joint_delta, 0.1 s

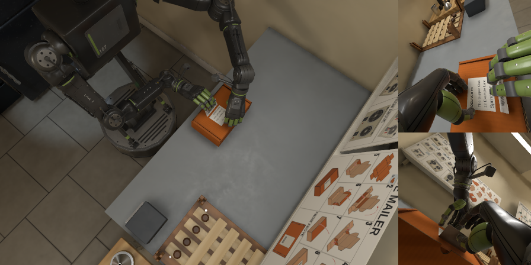R joints 37 0 -89 84 -60 -81 92, 483 129 914, 87 6 -50, 49 8 87, 19, tips 15 31 123, 21 66 125, 4 65 125, -13 66 122, -28 68 109. L joints 73 36 -82 73 92 -57 -25, 567 150 893, -10 8 -99, -53 84 12, 42, tips 15 -19 124, 21 -75 125, 4 -76 125, -12 -76 122, -27 -78 109. Torso joints 449. Base. Camera 744 -290 1982, -19 26 -95, 75 66 3

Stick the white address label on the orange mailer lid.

R499498500488499505508506t500494502i500500499m500500500r500500500l500500500 L495495493485501489495501t499500500i500500500m500499503r500500500l500500500 B500500500
